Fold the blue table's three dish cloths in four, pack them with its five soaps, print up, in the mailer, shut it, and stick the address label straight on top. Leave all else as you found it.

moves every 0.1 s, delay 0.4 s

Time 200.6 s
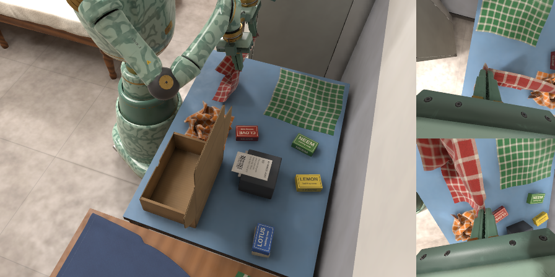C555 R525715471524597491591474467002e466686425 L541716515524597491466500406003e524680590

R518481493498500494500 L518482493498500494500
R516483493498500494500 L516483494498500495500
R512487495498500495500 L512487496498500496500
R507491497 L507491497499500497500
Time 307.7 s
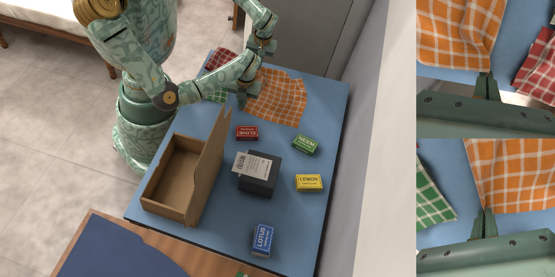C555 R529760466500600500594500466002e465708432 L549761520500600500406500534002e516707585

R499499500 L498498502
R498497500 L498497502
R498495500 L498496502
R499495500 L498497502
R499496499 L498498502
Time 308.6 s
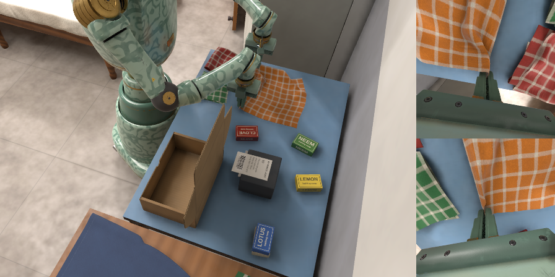C555 R528758466500600500594500466002e465708431 L548760521500600500406500534002e517707586

R500500500500500499540 L500499501500500499540
R499499500500500500540 L500500501500500500537
R499499501500500500540
R500499501500500500540
R500500500500500500521
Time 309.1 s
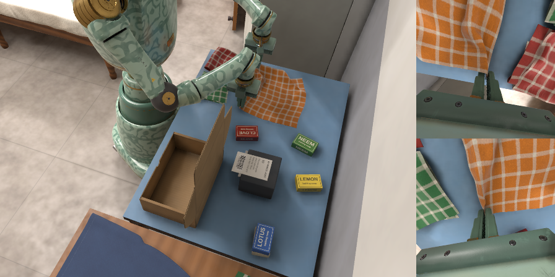C555 R529758466501600500594499465002e464708431 L548759521501600500406501534038e516707587

hold
hold
hold
hold
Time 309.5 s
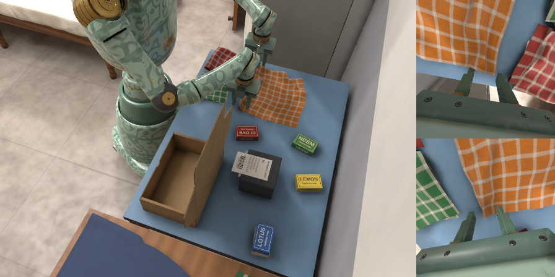C555 R529758466501600500594499465050e465708431 L548759521500600500406500534044e516707587

R499499501 L499499500
R499496501 L499496500
R499493500 L499493500
R499488500 L499487500
R498484501 L499482500
R499482501e503496498 L500480499
R503483500 L503482497
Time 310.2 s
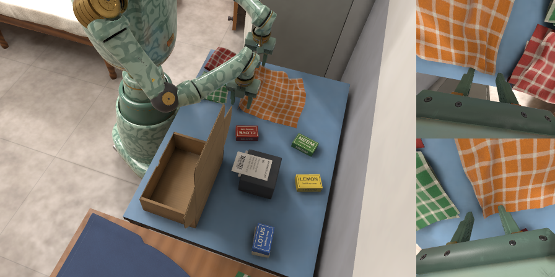C555 R528757466501600500594499466050e465708431 L548759521500600500406500534044e517706587

R513487499 L511486493
R523492498 L519491487
R531496497 L526496482
R535498496 L531498479
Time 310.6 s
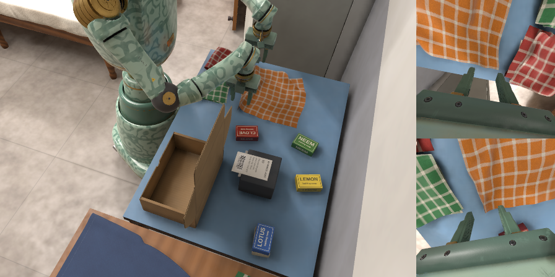C555 R528750466501600500594499466050e466705430 L548751521501600500406501534044e520703587

R536499496 L531499479
R534499496 L529500480
R526499497500500499500 L522500485
R516499498 L514499490
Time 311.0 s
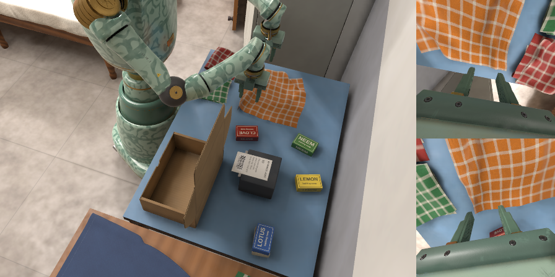C555 R537747465500600500594500466050e473702433 L556748516500600500406500534044e523700580

R507499499 L506499496
R502499500 L502499499
hold
hold
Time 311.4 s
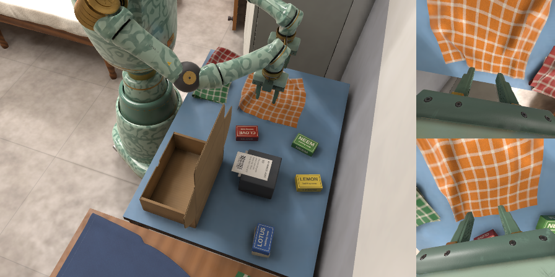C555 R551747464500600500594501466050e482695441 L568748508499600500406499534044e526695567

R499503500500500500494 L499502500
R499507499500501500500 L498506499
R498512499500502500500 L496512497500499500500
R498516499500502500500 L496516495500498500500
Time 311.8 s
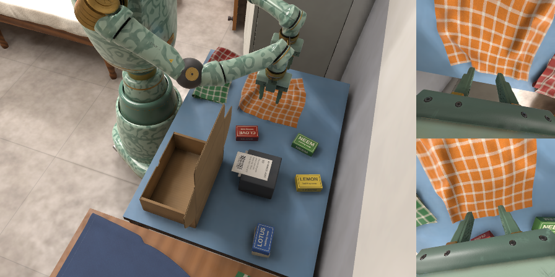C555 R553747464500600500594500466050e483693443 L569748506500600500406500534044e526694565

R497519499500502500500 L496517495500497500500
R497518499500502500500 L496516496
R498513499500502500500 L496513496500498500500
R499508499 L497508497
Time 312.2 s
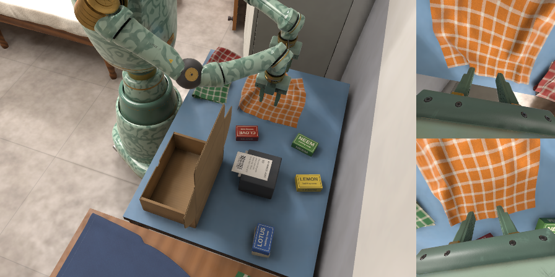C555 R553751463500600500593500464044e483694443 L568752506500600500406500533044e525695564

R499504499 L499503499
hold
hold
hold
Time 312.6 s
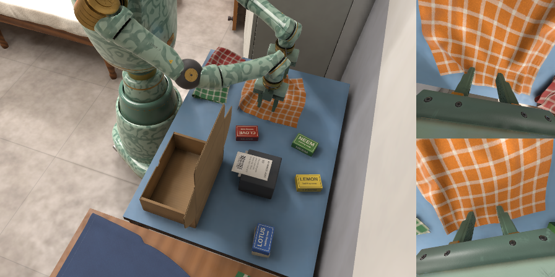C555 R552758463500600500592500461044e482696444 L567758504500600500405500530044e523697561

R499501501 L499502500
R498504501 L499506501
R497505501 L499507501
R498504501 L499505500
R499503501 L499503499
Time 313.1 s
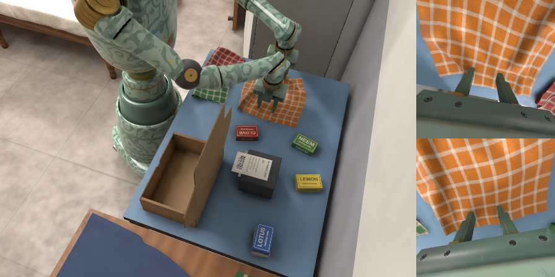C555 R552759463500600501592500461044e482696444 L567759503500600500405500530044e523697561

R500503500 L499503500
R500502500 L500503500
R500502500 L500503500
R500502500 L499502500
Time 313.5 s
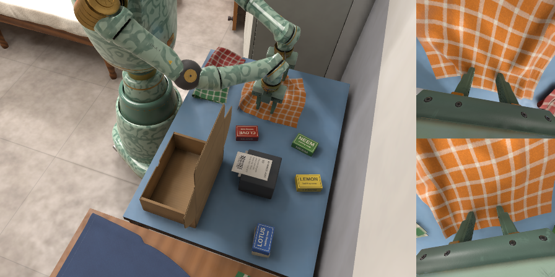C555 R551761463500600500592500461044e481697445 L567762504500600500405500530044e522698560

R499502500 L499502500
R500503500
L499503500
hold
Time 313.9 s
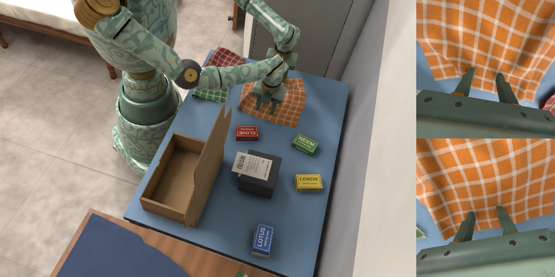C555 R551762463500600501592500461044e482697445 L567763504500600500405500530044e522698560

hold
R499502500500501500500
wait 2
R499502500500500500493 L499503500500500500493
hold
